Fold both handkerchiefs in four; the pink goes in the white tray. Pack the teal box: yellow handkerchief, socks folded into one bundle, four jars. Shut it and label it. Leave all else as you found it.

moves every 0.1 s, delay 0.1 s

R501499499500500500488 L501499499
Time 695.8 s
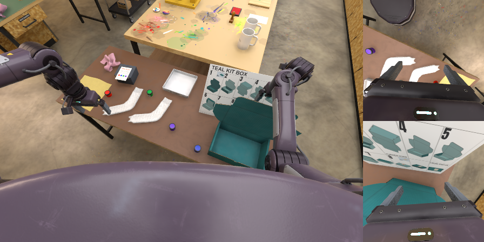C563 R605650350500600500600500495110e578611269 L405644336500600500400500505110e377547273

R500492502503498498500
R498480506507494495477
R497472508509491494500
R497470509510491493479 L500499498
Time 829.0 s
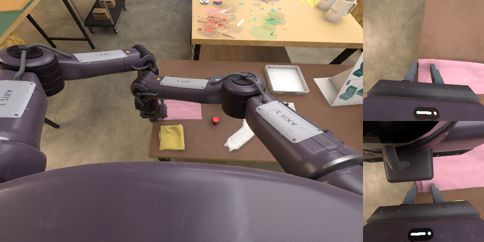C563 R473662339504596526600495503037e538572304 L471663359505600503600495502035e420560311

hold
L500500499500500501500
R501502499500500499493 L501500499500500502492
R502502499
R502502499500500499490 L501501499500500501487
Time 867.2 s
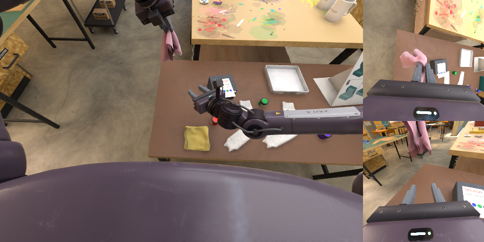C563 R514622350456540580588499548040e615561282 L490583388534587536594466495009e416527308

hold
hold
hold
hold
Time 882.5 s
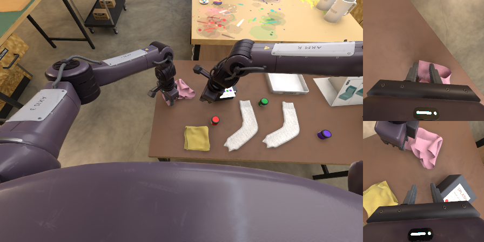C563 R526638353482593532544479587036e598541298 L485663361500600500436500577030e435570313

hold
hold
R499499499
hold
hold
hold
L499501499500500500495
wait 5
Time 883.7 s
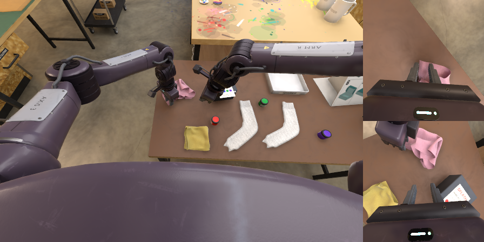C563 R526637353482593532544479587036e598541298 L485663361500600500436500577025e435570313

L499501498499500500495
hold
hold
L499501498500500499500
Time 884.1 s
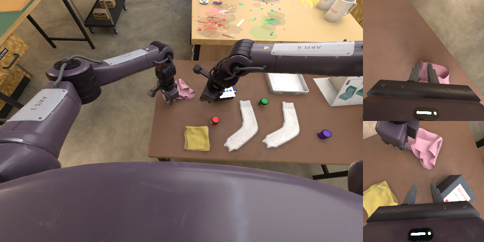C563 R526637353482593532544479587036e598541298 L485663361499600500436500577020e435570313

L499501498500500499495
hold
hold
hold
L499501498500500500495
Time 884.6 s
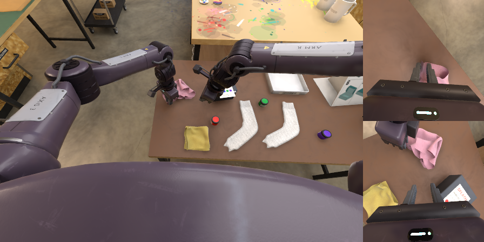C563 R526637353482593532544479587036e598541298 L485663361500600500436500577016e435570313

hold
hold
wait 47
L499501498499500500497
hold
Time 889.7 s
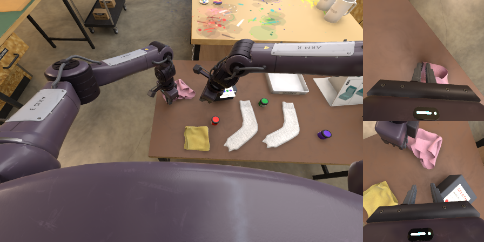C563 R526637353482593532544479587036e598541298 L485663361500600500436500577011e435570313

hold
hold
hold
hold
L499501499500500500495
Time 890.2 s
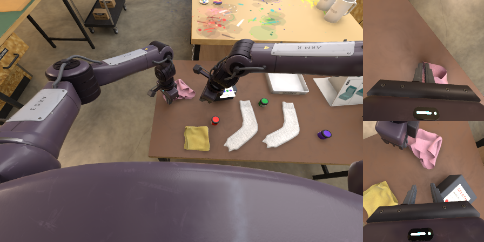C563 R526637353482593532544479587036e598541298 L485663361500600500436500577006e435570313

hold
hold
hold
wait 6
L499490501501500498500
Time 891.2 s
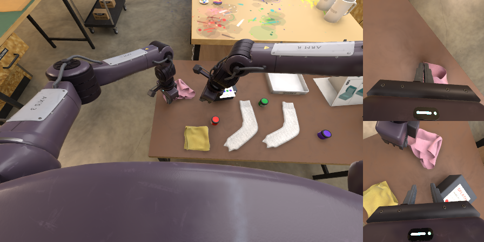C563 R526637353482593532544479587036e598541298 L485663362500600500436500577002e435570313

L500479502502500497500
R499499499 L501472503502500497500
L501472502502501497500
L501472503502501497500e491483502
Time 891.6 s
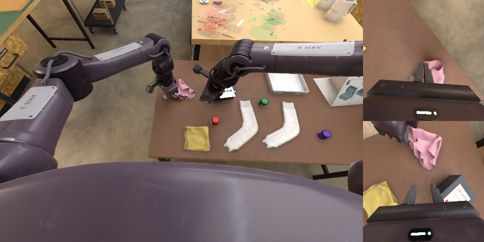C563 R526637353482593532544479587036e598541298 L485653363504600503437501578002e430566313

R499499498500501501500 L502473503502500497500e493479503
R498497496501502505500 L502472506503501497500e492480501
R498495493502504508500 L501472508504501497500e494479502
R498494492502505510500 L501471508504501497500e493481500
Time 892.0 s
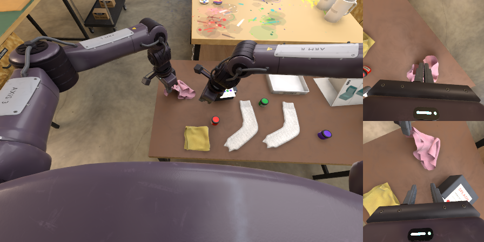C563 R525636351477591534548480585036e602542296 L486641366509599507438500578002e425556313

R497493491501505510500 L501470508504501497500
R497494491501505510500e514505489 L500472509504501497500
R496494492502505510503e514505488 L501471510504501497500
R496494492502505510500e514507488 L501471510504501497500
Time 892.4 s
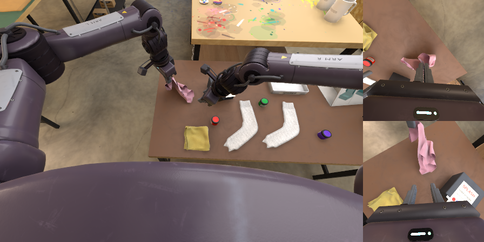C563 R524634348466586538557487581036e609545290 L487629370514598513439498579002e422551313

R497494491501505511500e514507486 L501471509504501497500e497480500
R497494491501505511500 L501472509504501496500e498474499
R497493492502505510500 L500470509504501497500e497477498
R496493492502505510500 L500471509504501497500e498484498
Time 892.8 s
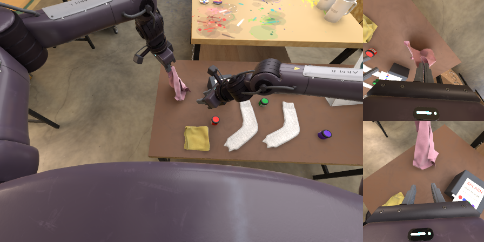C563 R522631345456579543565495576039e615547283 L487616375519596519440496580002e419541312

R496494492502505510500 L500471509505500497500e497491498
R495494496504505509500 L499471508504501497500e498490498
R493494500507506507500 L499470506504501498500
R493494502508507506503 L498469505504501498500e499483497
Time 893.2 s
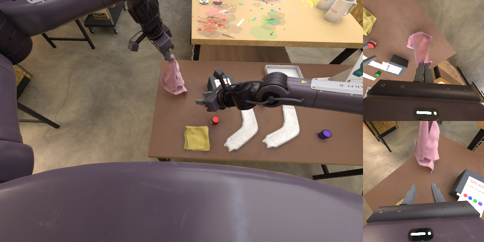C563 R520629344450570552571499570039e619550278 L487603379523594525441493580002e417536311

R493494502508507506500 L497469505503502498500e501481497
R493494502508506506500 L497469506503502498500e501484497
R493494502508506506500 L498470506503501498500
R494494502508507506500 L498469506504501499500
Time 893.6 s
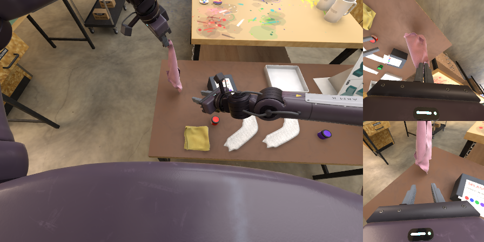C563 R517626345450558564578498562039e619555277 L486590382526592529442491581002e416529309

R493494502508507506504 L498469505504501499500e503486497
R493493502509507506500 L498469505503501498500e503485496
R493493502509506507500 L498469505503501498500e503488497
R493494502508506507500 L499469505504502498500e503488497
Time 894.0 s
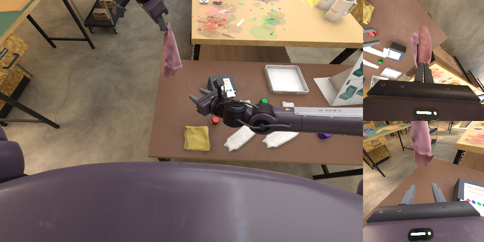C563 R515624347453545576584499554043e618561278 L486576385529590533443488582002e416522307

R494495502507507506500 L499472505504502498500e504490498
R496496501505505503500 L498483503
hold
hold
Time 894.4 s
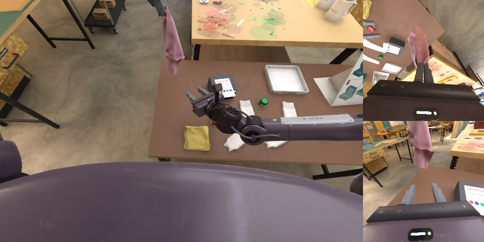C563 R513622348456537582588499548043e615565280 L485568387531588535445486582002e417519306

hold
hold
hold
L499499498
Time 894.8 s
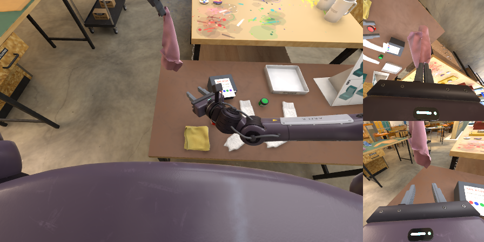C563 R513622348456537582588499548043e615565280 L485568387531588535445486582002e417519306

hold
L499500498
hold
hold
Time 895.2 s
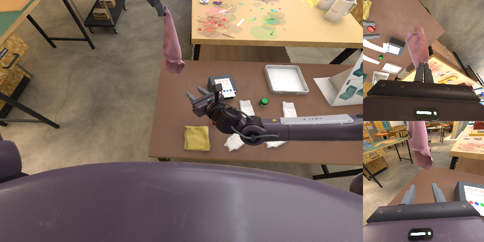C563 R513622348456537582588499548043e615565280 L485568387531588535445486582002e416519306

hold
hold
hold
hold
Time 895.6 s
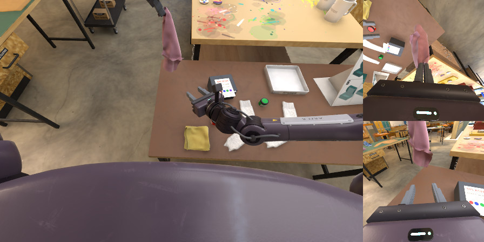C563 R513622348456537582588499548043e615565280 L485568387531588535445486582002e416519306

hold
hold
hold
hold
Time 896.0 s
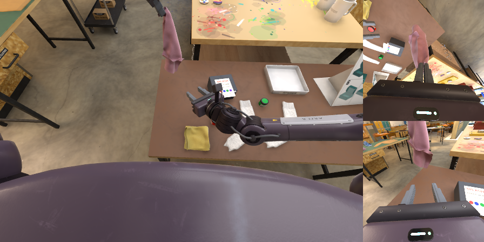C563 R513622348456537582588499548043e615565280 L485568387531588535445486582002e416519306

hold
hold
hold
hold
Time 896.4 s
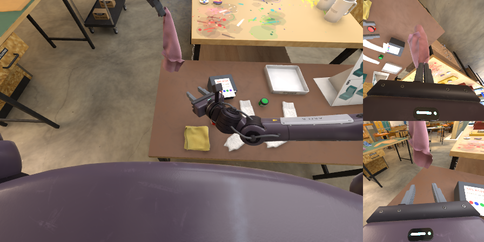C563 R513622348456537582588499548043e615565280 L485568387531588535445486582002e416519306

hold
hold
hold
hold
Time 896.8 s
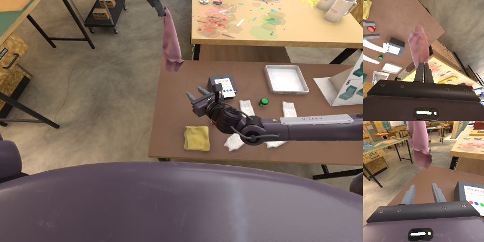C563 R513622348456537582588499548043e615565280 L485568387531588535445486582002e416519306

hold
hold
hold
hold
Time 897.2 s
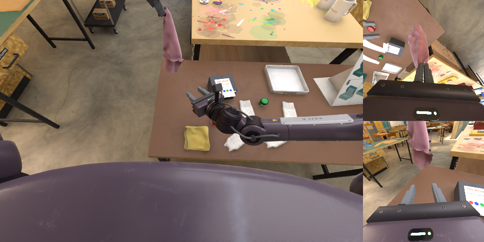C563 R513622348456537582588499548043e615565280 L485568387531588535445486582002e416519306

hold
hold
hold
hold
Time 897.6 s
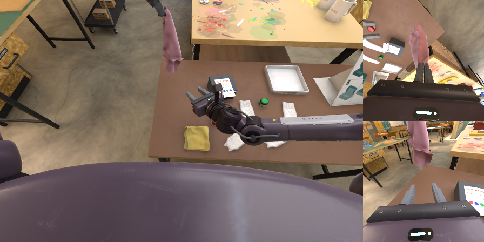C563 R513622348456537582588499548043e615565280 L485568387531588535445486582002e416519306

hold
hold
hold
hold
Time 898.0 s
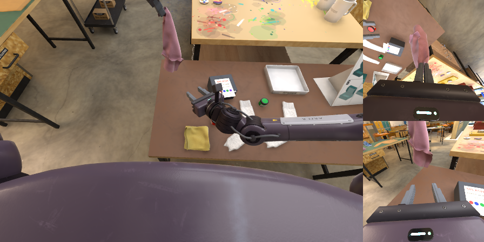C563 R513622348456537582588499548043e615565280 L485568387531588535445486582002e416519306

hold
hold
hold
hold
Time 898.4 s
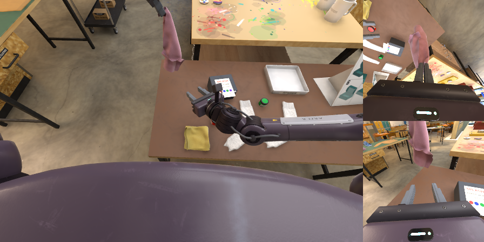C563 R513622348456537582588499548043e615565280 L485568387531588535445486582002e416519306

hold
hold
hold
hold
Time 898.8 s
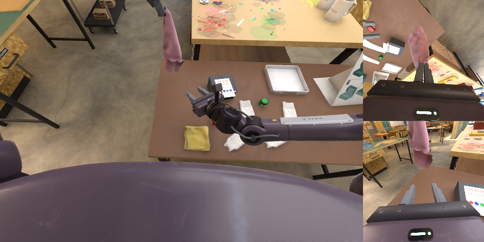C563 R513622348456537582588499548043e615565280 L485568387531588535445486582002e416519306

hold
hold
hold
hold
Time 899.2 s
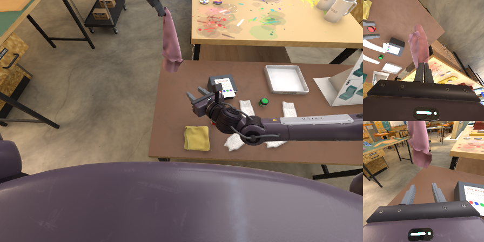C563 R513622348456537582588499548043e615565280 L485568387531588535445486582002e416519306

hold
hold
hold
hold
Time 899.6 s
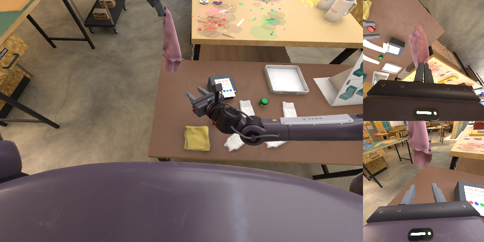C563 R513622348456537582588499548043e615565280 L485568387531588535445486582002e416519306

hold
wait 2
R498498500500501500500 L501499498499494498500
R496496501500503500500 L502499498497489496500e504499502
R495495501501504500500 L502499499496487496500
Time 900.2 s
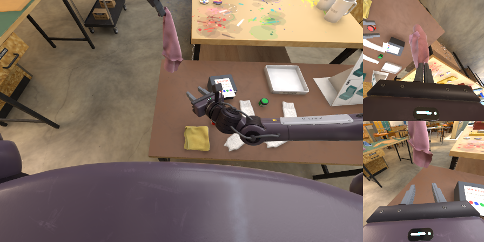C563 R513622348457537582588500547043e614566281 L486568386531588536439489579002e416519306

R495495501501504500500 L502499499496487495500
R495495501500504500500 L501500498496487495500
R495495501500504500500 L501499498496487495500e505498501
R495495501501504500500 L502498498496487495500
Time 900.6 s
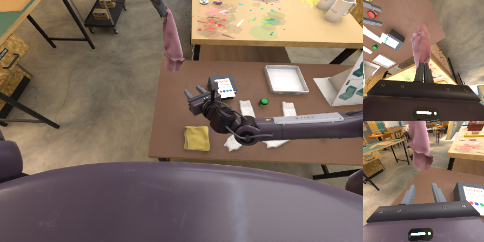C563 R511620349462537585591499541043e611568284 L486569386530588536425498566002e417519306

R495495501501503501500 L503498498496487495500
R495495501500503501500 L502500499496487496500e506498502
R495495502500504500500 L502500499496487496500e506494500
R495495502501504500500 L503499498496487495500
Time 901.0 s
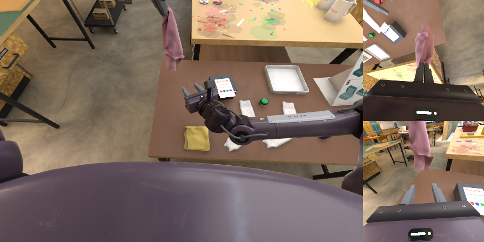C563 R508618350466536587593500537043e607569287 L487569387528589536413508549002e419518306

R495496501501504500500 L502499498496486495500
R495496501501504500500 L501499499496486495500
R495495501500504500497 L502499499497487495500e506498502
R495495501500504500497 L503500498496488496500
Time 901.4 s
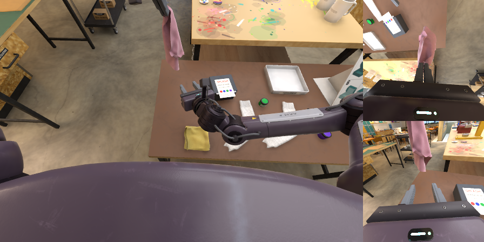C563 R506616351471535589595500531043e603571290 L488568387528589537406517529002e420518307

R496495500501504500500 L503499497496487496500
R496495500501504500500 L502499498496487495500
R495495501501504500500 L502499499496487495500
R494495502501504500500 L502499499496487495500
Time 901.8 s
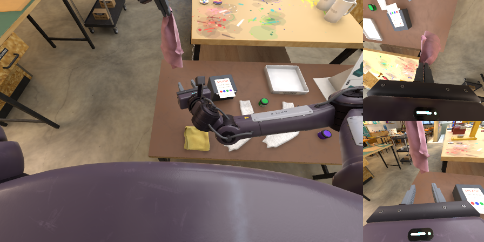C563 R505614352477535591597500525040e598571294 L490568386526589537404525509002e422518308

R495495501500504500500 L502500498497487496500
R496495501500504500500 L502500498497487496500
R496495501501504500500 L503499498496487495500
R495495500501503500500 L502499498496487495500e507499502
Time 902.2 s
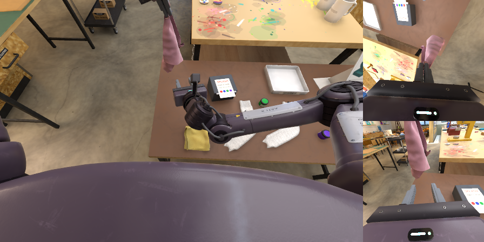C563 R503612354482535592598500519040e592570298 L491569386525590537406531488002e423520308

R495496500500503500500 L502499498496488496500
L501499499498493497500e504497500
R499498498 L501499499
hold
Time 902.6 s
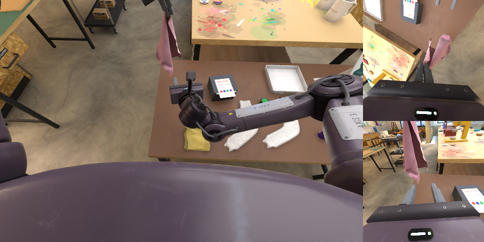C563 R501611354485534593599500516040e590569299 L491569386525590536410535474002e424518308

hold
hold
hold
hold
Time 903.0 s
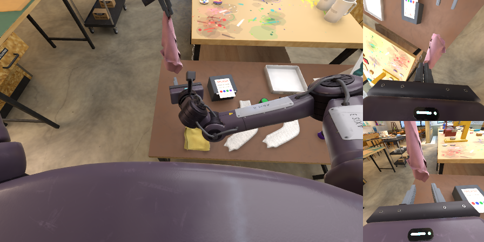C563 R501611354485534593599500516040e590569300 L491568386525590536410536474002e424518308

R500500497501501500500 L500500498500499500500
hold
hold
hold
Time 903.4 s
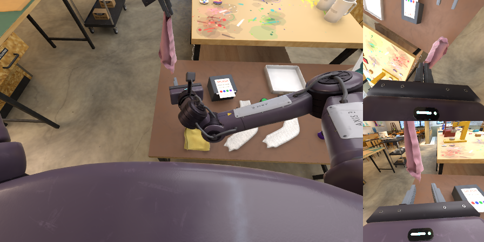C563 R501611354486534593599500515040e588568301 L491569386525590536410536473002e424518308

hold
hold
hold
hold
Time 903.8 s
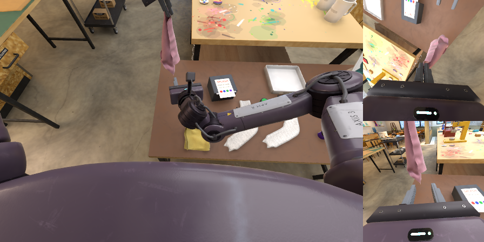C563 R501611354486534593599500515040e588568301 L491569386525590536410535473002e424518308

hold
hold
hold
hold
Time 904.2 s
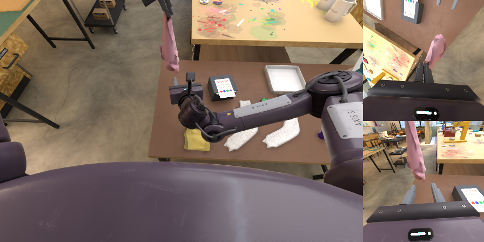C563 R501611354486534593599500515040e588568301 L491569386525590536410535473002e424518308

hold
hold
hold
hold
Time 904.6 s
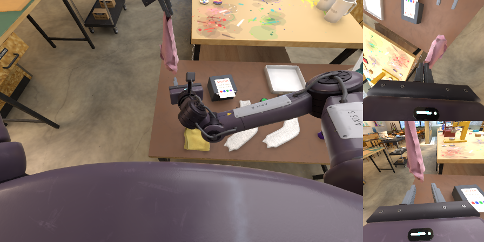C563 R501611354486534593599500515040e588568301 L491569386525590536410535473002e424518308

hold
hold
hold
hold
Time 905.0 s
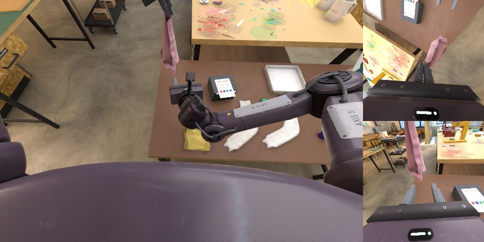C563 R501611354486534593599500515040e588568301 L491569386525590536410535473002e424518308

hold
hold
hold
hold
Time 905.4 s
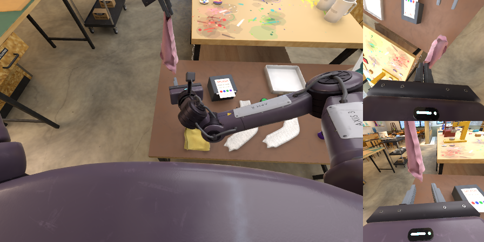C563 R501611354486534593599500515040e588568301 L491569386525590536410535473002e424518308

hold
hold
hold
hold
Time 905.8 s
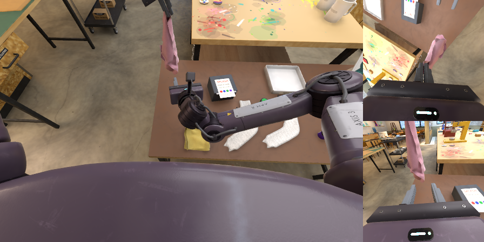C563 R501611354486534593599500515040e588568301 L491569386525590536410535473002e424518308

hold
hold
hold
hold
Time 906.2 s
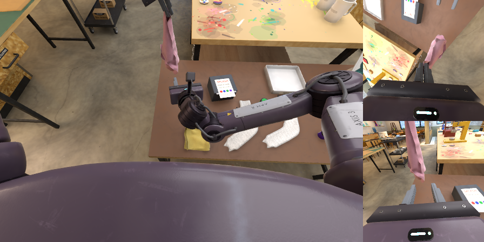C563 R501611354486534593599500515040e588568301 L491569386525590536410535473002e424518308

hold
hold
hold
hold
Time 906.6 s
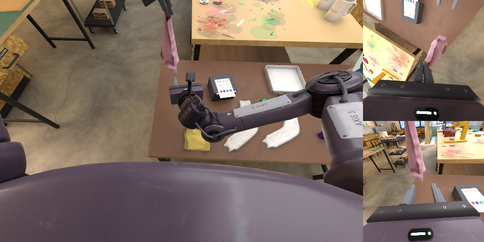C563 R501611354486534593599500515040e588568301 L491569386525590536410535473002e424518308

hold
hold
hold
L500499498502507503500
L500499498504514507500
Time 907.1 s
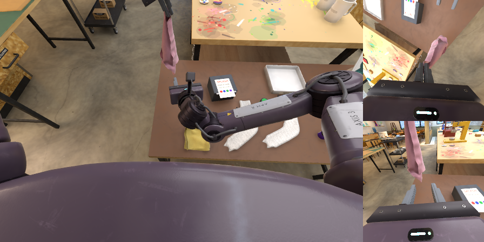C563 R501611354486534593599500515040e588568301 L491569386525590536410535475002e424518308

L500499498504516508500
L500499498504516508500
L500499498504517508500
L500499498504517507500
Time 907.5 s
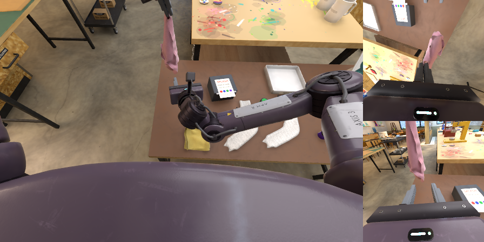C563 R501611354486534593599500515040e588568301 L491569386523590536403525500002e425516308

L500499498505516507500e503490496
L499499498505516508500
L500498497504517508500
L500499498503516507500e507494499
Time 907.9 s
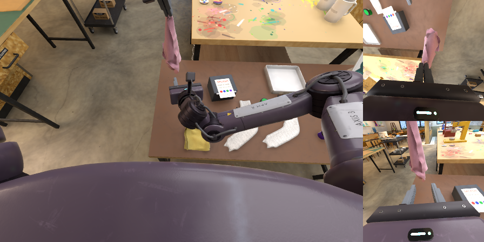C563 R501611354486534593599500515040e588568301 L491568386521591536404512526002e426512306

L499500499504516507500
L499499498504517508500
L499499498504516508500
L500499498504516507500
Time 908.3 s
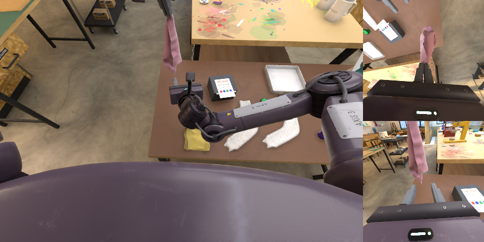C563 R501611354486534593599500515040e588568301 L491568386520591536413500550002e427510305

L500500497504516507500
L500499498504516508500
L500499498503517508500
L500499498503517508500
